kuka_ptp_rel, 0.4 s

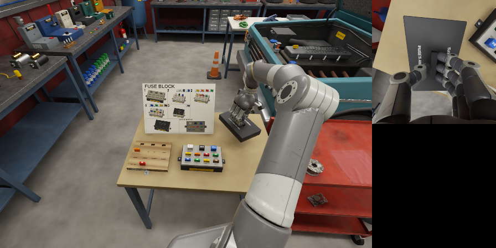R joints 45 47 30 71 -44 81 -143, 652 -294 148, -1 5 -100, -26 96 5, 10, tips 0 -18 176, 30 16 178, 0 15 178, -30 15 178. Torso joints 768. Camera 20 140 791, 70 -14 -70, -20 -98 0

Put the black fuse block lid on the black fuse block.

PTP_REL {A1 1.97, A2 -8.47, A3 5.90, A4 17.41, A5 1.16, A6 -7.68, A7 -8.03}
GRIP(0.0)
